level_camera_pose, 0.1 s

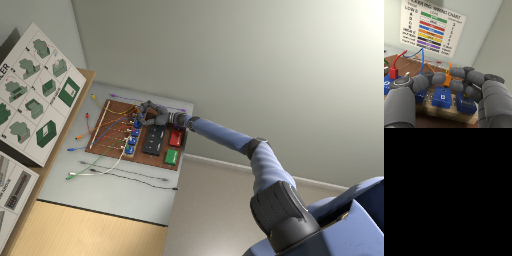R -134 1462 1048, -98 7 18, 16 -24 96, 6, tips 0 -15 159, 15 12 160, -15 14 161. Base. Camera 1557, 10 83 55, 99 -12 0
R466865512402507518516476596006t500500500i500500500m500500500 B500500500

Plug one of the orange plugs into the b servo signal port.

R467866512402507518516476596000t500504498i500497499m500497499
